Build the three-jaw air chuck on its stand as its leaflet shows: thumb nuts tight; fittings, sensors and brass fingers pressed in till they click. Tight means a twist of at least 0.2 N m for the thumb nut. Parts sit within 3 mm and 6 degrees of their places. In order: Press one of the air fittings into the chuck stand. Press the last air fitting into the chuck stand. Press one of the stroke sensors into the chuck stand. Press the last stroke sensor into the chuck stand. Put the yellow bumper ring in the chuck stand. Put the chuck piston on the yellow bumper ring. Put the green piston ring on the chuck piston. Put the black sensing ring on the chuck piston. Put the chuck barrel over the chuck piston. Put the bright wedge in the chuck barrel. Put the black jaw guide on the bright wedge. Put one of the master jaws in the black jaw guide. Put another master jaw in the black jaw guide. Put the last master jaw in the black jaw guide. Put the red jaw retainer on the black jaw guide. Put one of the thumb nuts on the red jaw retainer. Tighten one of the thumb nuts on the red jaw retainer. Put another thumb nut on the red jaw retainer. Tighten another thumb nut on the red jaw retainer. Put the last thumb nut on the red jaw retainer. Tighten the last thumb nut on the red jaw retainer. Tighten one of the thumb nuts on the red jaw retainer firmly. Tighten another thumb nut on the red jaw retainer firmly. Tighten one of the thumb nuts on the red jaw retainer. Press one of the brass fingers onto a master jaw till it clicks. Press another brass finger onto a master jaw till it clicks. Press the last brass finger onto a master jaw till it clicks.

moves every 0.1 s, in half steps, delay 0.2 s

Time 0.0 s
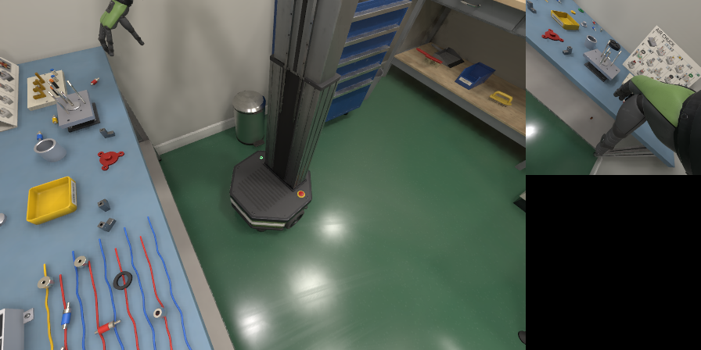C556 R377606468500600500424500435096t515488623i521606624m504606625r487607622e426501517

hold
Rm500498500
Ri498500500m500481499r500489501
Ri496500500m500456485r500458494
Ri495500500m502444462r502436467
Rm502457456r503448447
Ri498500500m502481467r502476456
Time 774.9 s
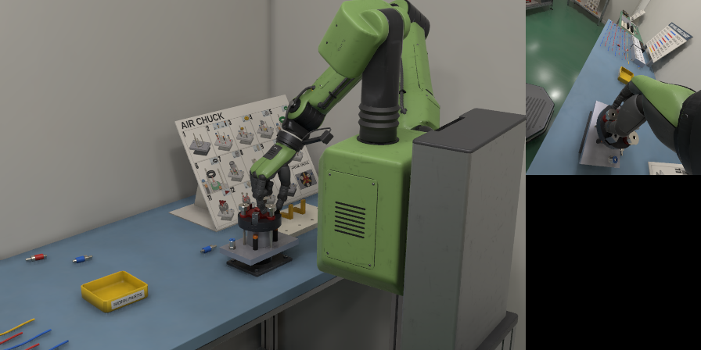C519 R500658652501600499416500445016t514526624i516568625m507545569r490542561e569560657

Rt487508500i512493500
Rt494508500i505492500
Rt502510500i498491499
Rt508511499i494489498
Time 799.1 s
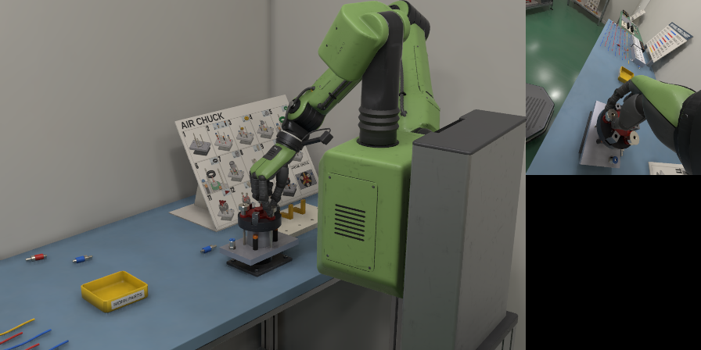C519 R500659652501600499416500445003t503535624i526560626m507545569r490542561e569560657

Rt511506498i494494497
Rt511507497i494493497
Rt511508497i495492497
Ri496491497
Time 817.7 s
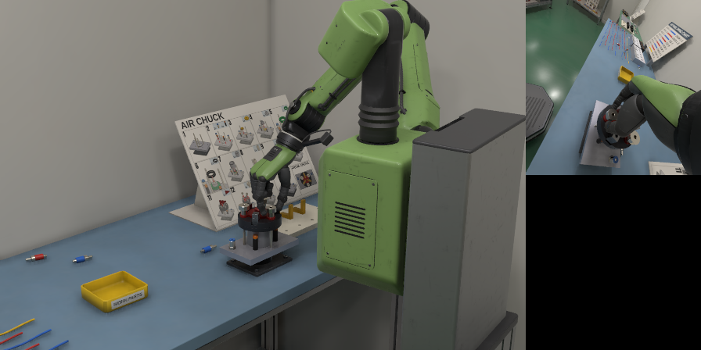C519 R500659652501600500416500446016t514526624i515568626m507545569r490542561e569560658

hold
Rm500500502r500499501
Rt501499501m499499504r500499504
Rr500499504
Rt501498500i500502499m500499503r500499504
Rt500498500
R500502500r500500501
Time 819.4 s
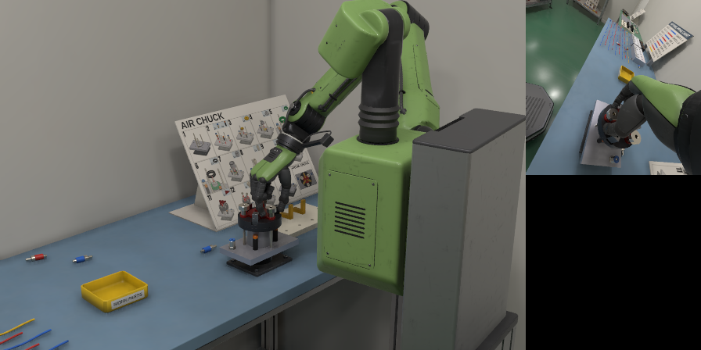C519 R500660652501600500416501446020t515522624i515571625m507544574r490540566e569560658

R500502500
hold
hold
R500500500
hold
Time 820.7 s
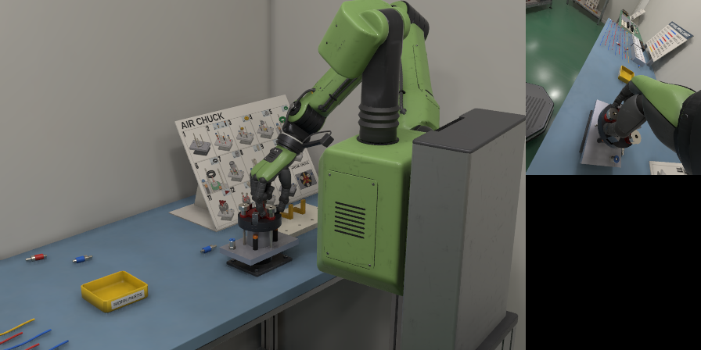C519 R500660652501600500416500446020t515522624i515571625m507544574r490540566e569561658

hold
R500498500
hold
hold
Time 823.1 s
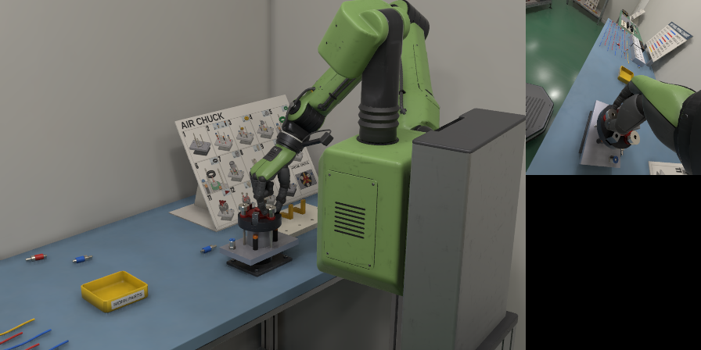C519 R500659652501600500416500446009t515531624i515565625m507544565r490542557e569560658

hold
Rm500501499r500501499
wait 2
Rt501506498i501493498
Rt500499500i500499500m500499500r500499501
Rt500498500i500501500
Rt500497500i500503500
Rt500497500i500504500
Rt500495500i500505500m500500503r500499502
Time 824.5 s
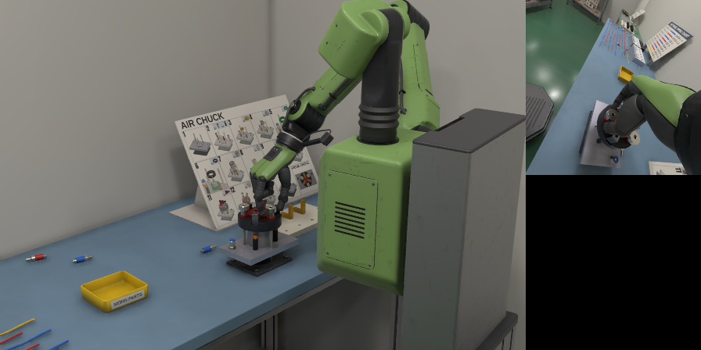C519 R500659652501600500416500446019t515524624i515571625m507544567r490541560e569560658

Rm499500505
Rm500500502
Rm500500502
hold
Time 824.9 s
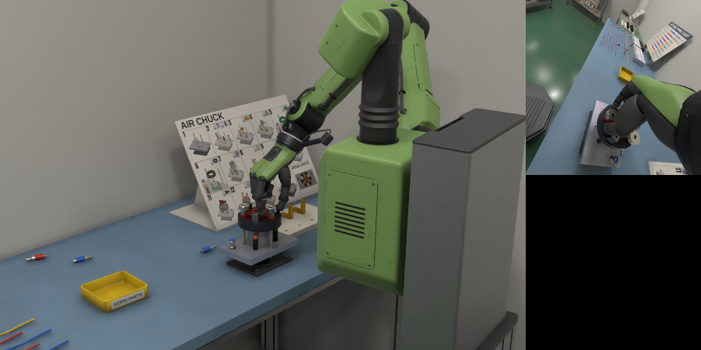C519 R500659652501600500416500446019t515523624i515571625m506543574r490540566e569560658

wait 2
R500496500
R500484500e500484500
R500468500e500468500
R501456498e500456500
R501448498e501452498
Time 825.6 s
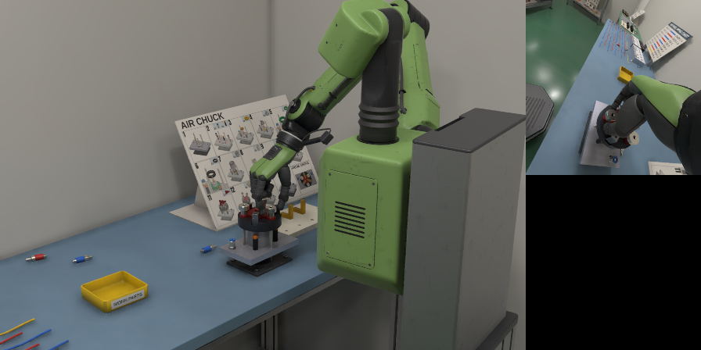C519 R500657652501600500416500446019t515523624i515571625m506543574r490540566e569557658

R500442500e502448496
R502446501e501452498
R502452501e500454500
R503456499e500456500
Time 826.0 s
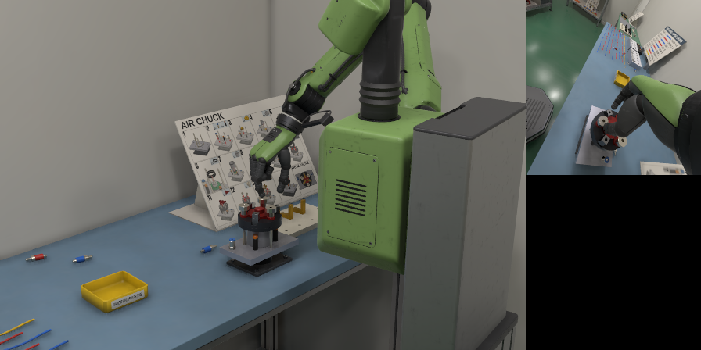C519 R500647652501600500416500445019t515523624i515571625m506543574r490540566e569548657

R503456499e500456500
R503456499e499456502
R502464501e498460504
R502480501e499478502
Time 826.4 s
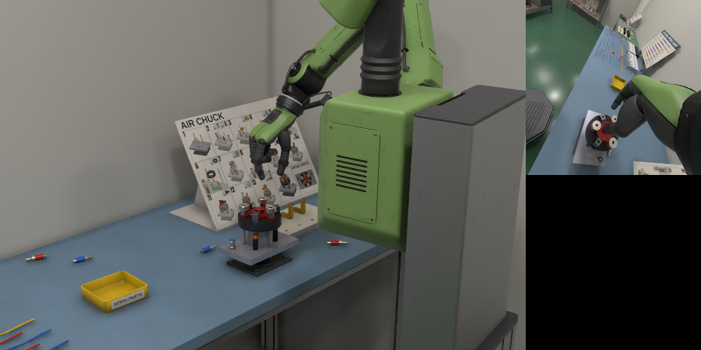C519 R500637652501600499416500445019t515523624i515571625m506544574r490540566e569539657

hold
hold
hold
hold
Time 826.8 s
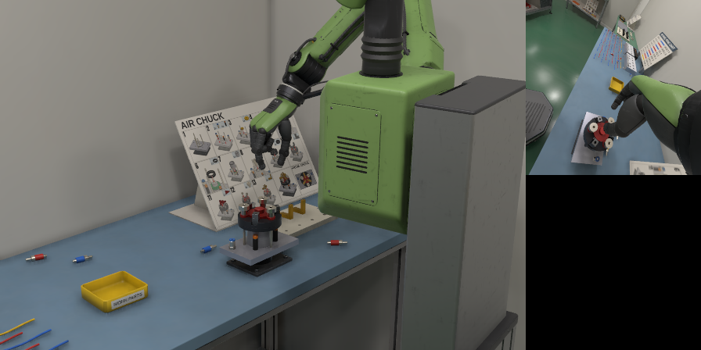C519 R500632652501600500416500446019t515523624i515571625m506543574r490540566e569533658

R500504500501496507500
R502512501502492514500
R505518503504490520500
R505522504508488526500
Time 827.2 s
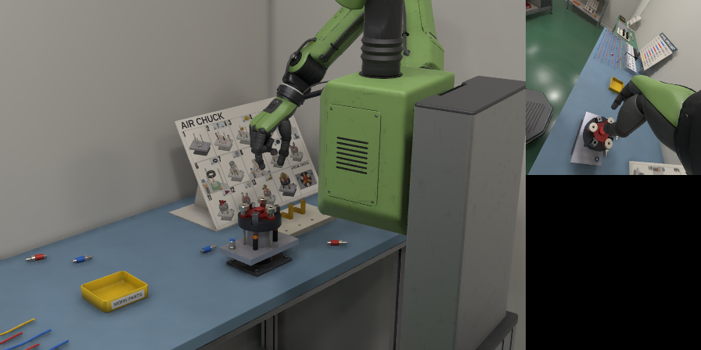C519 R500633652499600500417499445019t515523624i515571625m506543574r490540566e570534658

R503524504510486529500
R504526502511486532500
R502524501512488530500
R502524501514492531500
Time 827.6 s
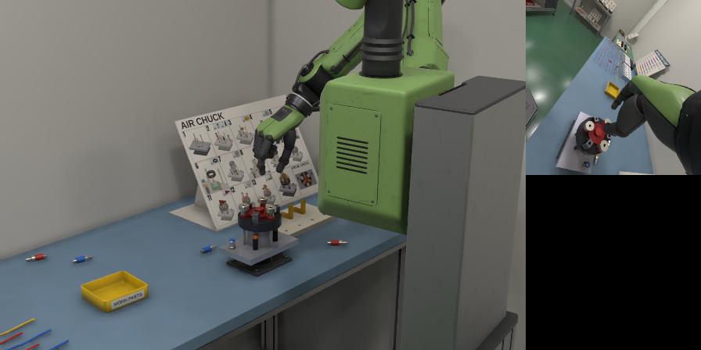C519 R500638653478597505424486436019t515523624i515571625m506543574r490540566e583548664

R501524498515492529500
R501524498517494530500
R501522498519496529500
R501520498519496529500
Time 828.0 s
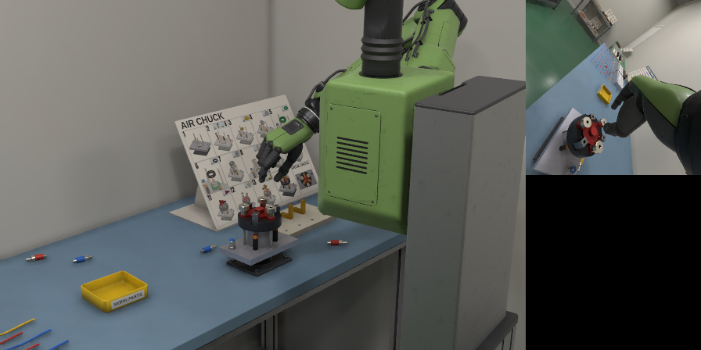C519 R500642653459590511432477430019t515523624i515571625m506544574r490540566e592559666

R499520497522498528500
R500520496522500528500
R500518496523502526500
R502516496526504525500
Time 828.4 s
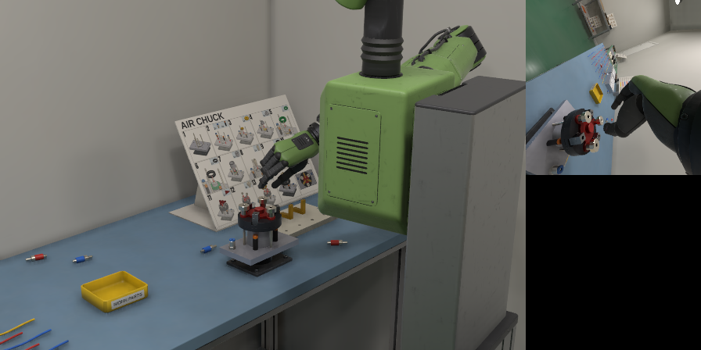C519 R499646654440577522439474425019t515523624i515571625m506544574r490540566e603576664

R502516496527506522500
R503516495528508520500
R501514494528510520500
R501512494529510518500
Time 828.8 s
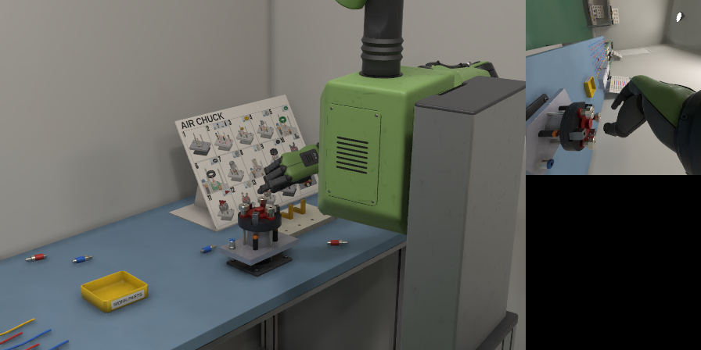C519 R499649653427557538442478422019t515523624i515571625m506544574r490540566e615598655

R502512492530510516500
R504512491529512514500
R503510493526514510500
R503506493525514508500
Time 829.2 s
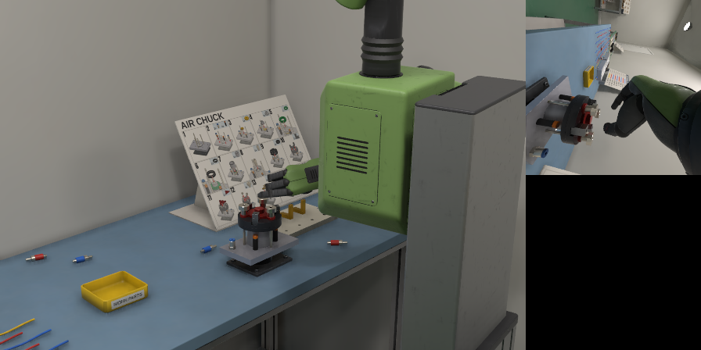C519 R499652653424537554438486422019t515523624i515571625m506544574r490540566e621616643

R503506493522512506500
R503504493518510504500
R503502495514508502500
R502502496511506501500
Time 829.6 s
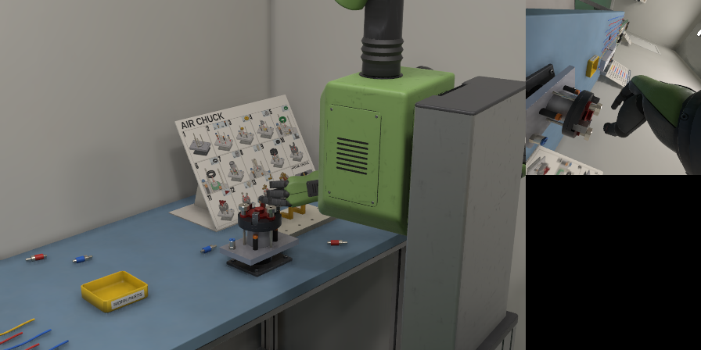C519 R501653652428522566432496427019t515523624i515571625m506544574r490540566e623628631

hold
hold
R500500500500500500500
hold
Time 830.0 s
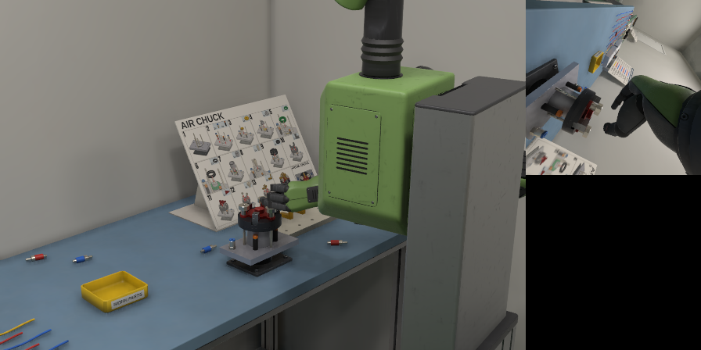C519 R501653651431518570429500430019t515523624i515571625m506544574r490540566e623631627

hold
R501500498
R502502496
hold
hold
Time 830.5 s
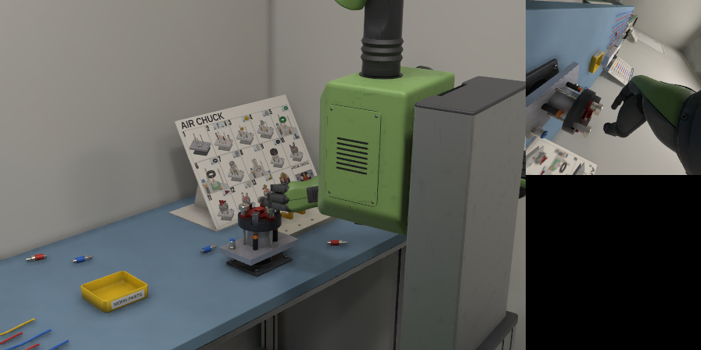C519 R501653651431518570429500430019t515523624i515571625m506544574r490540566e623631627

hold
R500504500
R500516500e501516498
R500530500e501532498
R500536500e500538500
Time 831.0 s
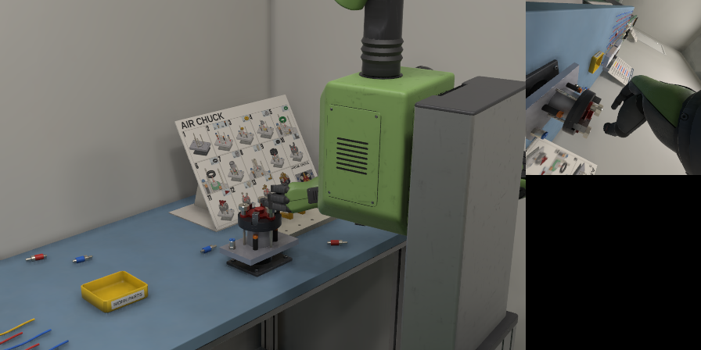C519 R501654651431517570429500430019t515523624i515571625m506544574r490540566e623633626

R500526500e500530500
R498510499e500514500
hold
R500500500
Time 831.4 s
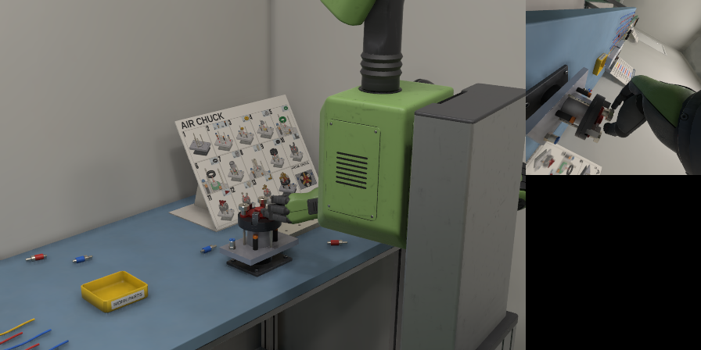C519 R501660651431517570429500430019t515523624i515571625m506543574r490540566e623638626

hold
hold
R500498500495496496500
R502498501492490489500
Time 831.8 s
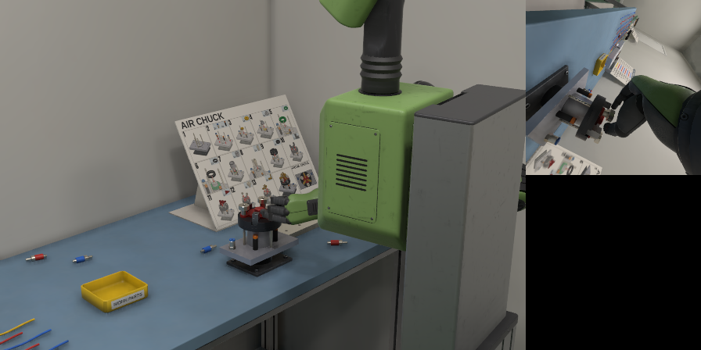C519 R501660651431517570429500430019t515523624i515571625m506544574r490540566e623638626

R501496503488488488500
R501498503488490488500
R499498502493494492500
hold
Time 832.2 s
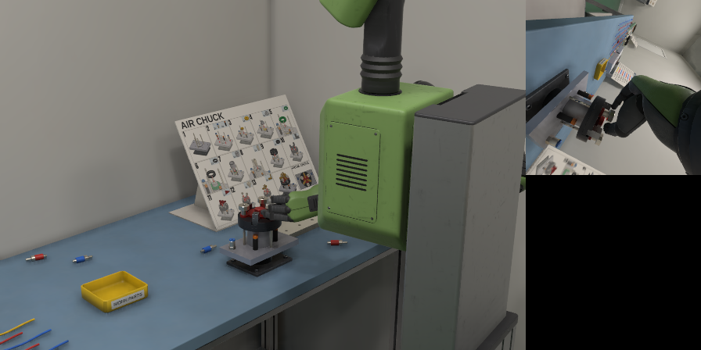C519 R501659651428527564434500425019t515523624i515571625m506544574r490540566e622627638

hold
R501500498500500500500t500503500i500496500
Rt500504500i500495500
R500500500t500504500i500495500
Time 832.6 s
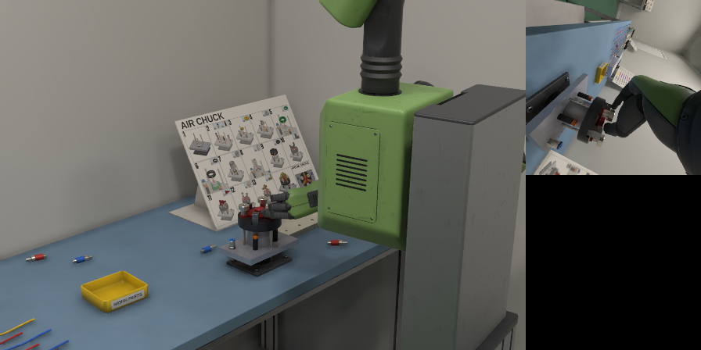C519 R501660651427530562435500424019t515523624i515571625m506544574r490540566e622626640

Rt500504500i500495500
Rt500503500i500495500
Rt500503500i500499500
Rt501506499i501492498
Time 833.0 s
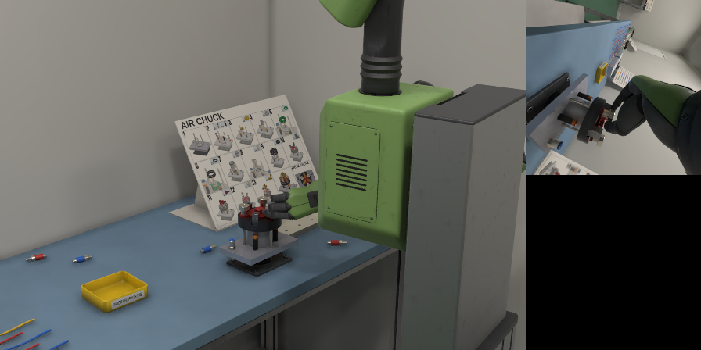C519 R501660651427530562435500424013t515527624i515566626m506544574r490540566e622626640

Rt502523492i504475490m500500497r500500498
Rt504537483i507462480r500500497
Rt505541478i508458475m500500497
Rt505541478i508459476m500500497r500500497
Rm500500497r500500497
Rt505539479m500500497
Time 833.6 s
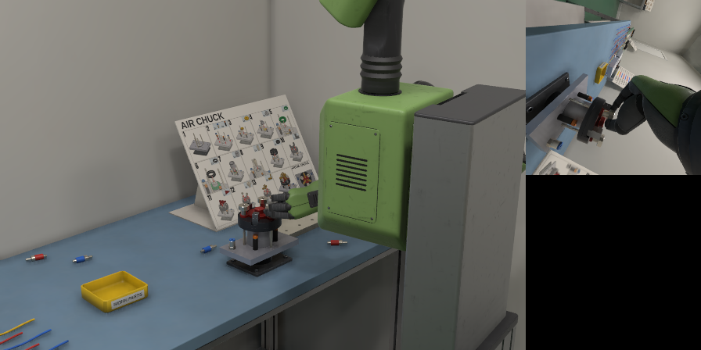C519 R501660651427530562435500424008t516531624i516563625m506544572r490540563e622626640

Ri509458475m500500497r500501497
hold
Rm500500497r500501497
hold
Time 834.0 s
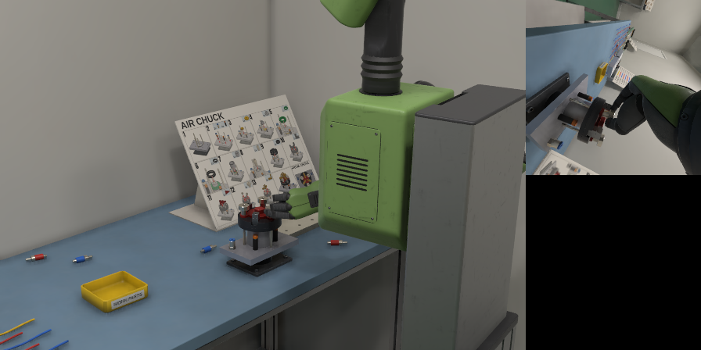C519 R502660651428530562435500424007t516532623i515563625m506544567r490541558e622626639

Ri509458476m500500497r500501498
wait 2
R498500499506506507500m500501499r500501499
R496502498513512515500
R497504496516516517500
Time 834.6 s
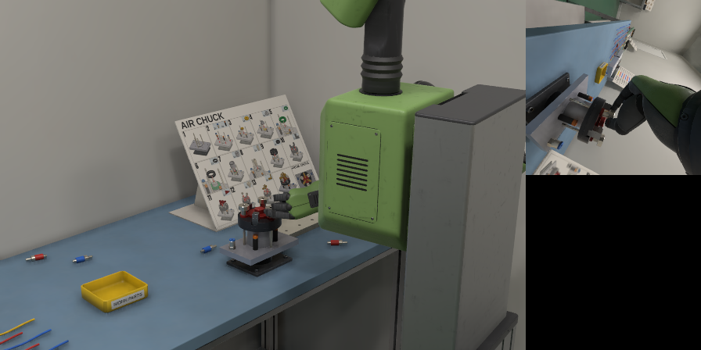C519 R502660651428528564434500425007t516532623i515564625m506544564r490542556e623628637

R496504498517516515500
R495504497514520513500
R494502499511522510500
R494500499506524505500
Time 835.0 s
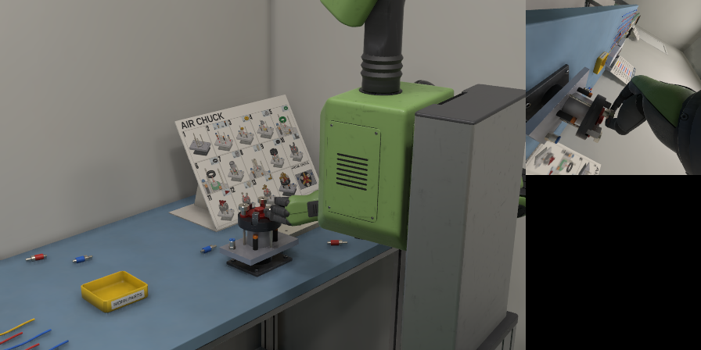C519 R502660650433514573426500432007t516532623i515563625m506545563r490543555e623640623

R494500499504526502500t503530487i506467484
R493500501498526499500t501511497i502488497
R495498502495522497500t500499500i500501500
R496498505493518497500t500498500i499502500
